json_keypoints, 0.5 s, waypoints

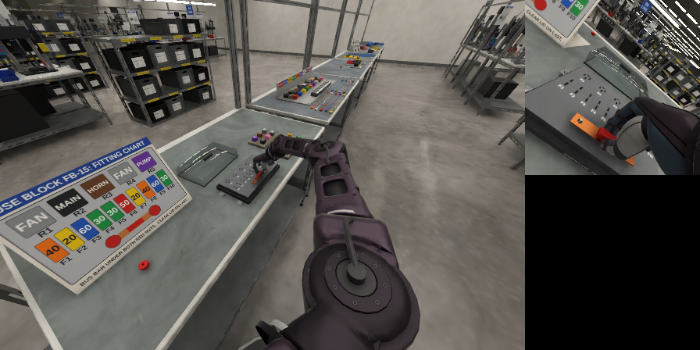R 525 -521 59, 0 5 -100, 99 13 1, 9, tips 12 27 104, 19 48 106, 6 49 105, -9 36 47, -18 35 42. Base. Head -49 41. Camera 107 -67 588, 50 -56 -66, -75 -66 0
{"arm": {"points": [524.3, -527.0, 179.0, 510.5, -523.2, 59.0, 539.2, -519.3, 59.3], "thumb": [12.0, 26.8, 104.4], "index": [19.1, 47.6, 105.8], "middle": [5.7, 49.1, 104.8], "ring": [-8.8, 35.7, 47.2], "little": [-18.3, 35.3, 42.5]}, "base": [0.0, 0.0, 0.000], "head": [-0.849, 0.719]}

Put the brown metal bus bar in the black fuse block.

{"arm": {"points": [524.1, -527.4, 171.6, 514.7, -523.0, 51.7, 534.6, -520.3, 51.9], "thumb": [15.0, 44.5, 97.9], "index": [17.1, 34.9, 100.8], "middle": [4.8, 43.2, 102.8], "ring": [-9.0, 36.0, 47.2], "little": [-18.0, 35.4, 42.4]}, "base": [-0.1, 0.1, 0.000]}
